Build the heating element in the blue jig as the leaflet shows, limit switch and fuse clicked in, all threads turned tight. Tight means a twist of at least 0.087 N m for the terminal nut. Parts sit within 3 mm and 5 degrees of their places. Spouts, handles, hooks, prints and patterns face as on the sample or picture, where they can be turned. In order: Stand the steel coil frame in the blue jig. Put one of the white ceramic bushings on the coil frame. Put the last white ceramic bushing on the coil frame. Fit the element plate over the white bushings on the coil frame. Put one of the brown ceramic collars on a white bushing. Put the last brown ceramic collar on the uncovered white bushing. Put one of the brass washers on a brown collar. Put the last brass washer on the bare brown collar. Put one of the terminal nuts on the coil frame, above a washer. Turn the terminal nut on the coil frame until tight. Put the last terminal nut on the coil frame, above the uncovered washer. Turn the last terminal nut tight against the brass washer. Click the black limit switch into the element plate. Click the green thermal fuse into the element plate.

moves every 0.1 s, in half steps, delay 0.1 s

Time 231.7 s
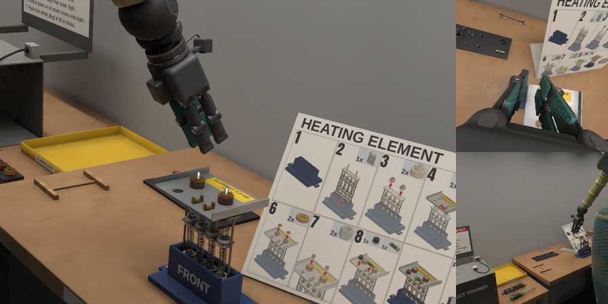C520 R500599551541589521556494417024e418465479

R496532598486482510500
R496536598488482511496e562554548
R495538600488484512500
R494542597488484512500
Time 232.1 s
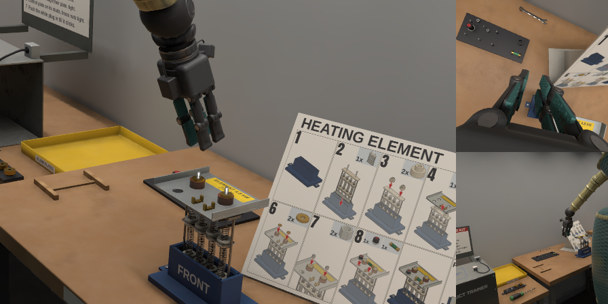C520 R499606573530594516567491426021e432477490

R496546594490482513500
R497550592490482513500
R495552591490482513500e546578566
R495554591492482514500e540582569
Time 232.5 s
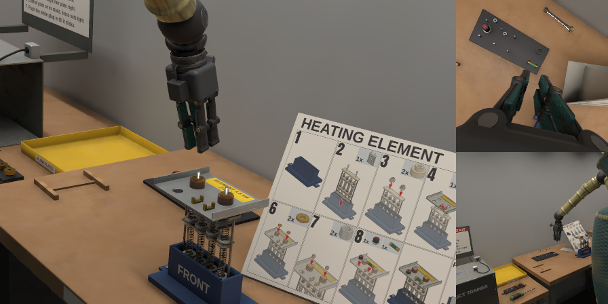C520 R499616593519598510577491436020e444493503

R495554591492482514497
R496556589492482514500
R496556589492482514500
R495556580493484512500
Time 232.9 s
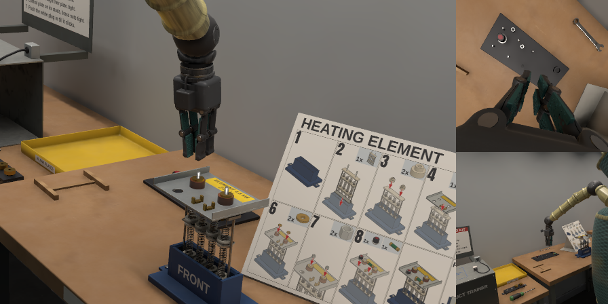C520 R498628613507600504585496448017e451514519

R495556565493486507500
R497552543497490505500e502562553
R498542522e502538532
R500526507500498500500
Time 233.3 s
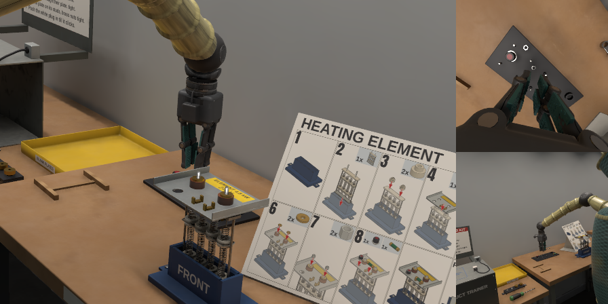C520 R497639625500600499590499456017e452527529

hold
hold
hold
R499500497
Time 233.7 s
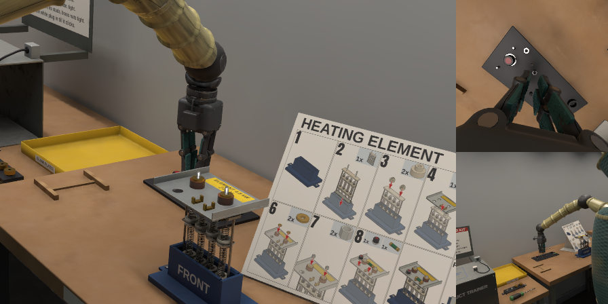C520 R497642626500600499590499457017e453530530

R501502498
R501512498500504500500
R498524499
R498530499500504500500
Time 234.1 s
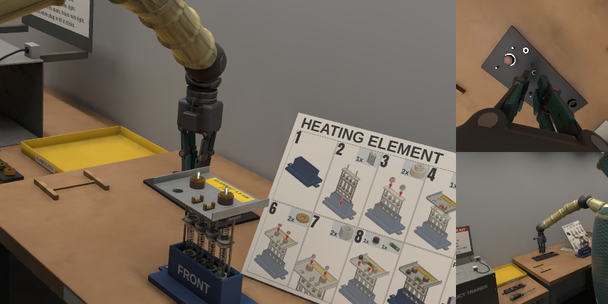C520 R497644626500600499589499455017e453531531

R500530500
R501526498
R498522499
R500516500
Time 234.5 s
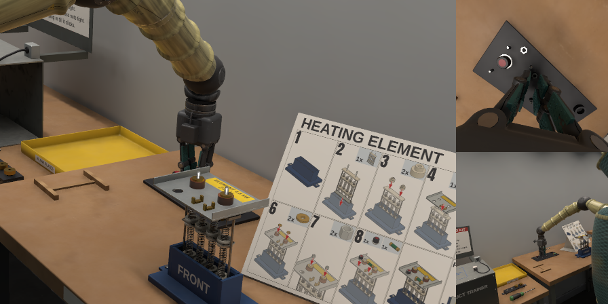C520 R498650625500600499589499454017e454535532

R500510500
R500504500
hold
R500500500500500500489
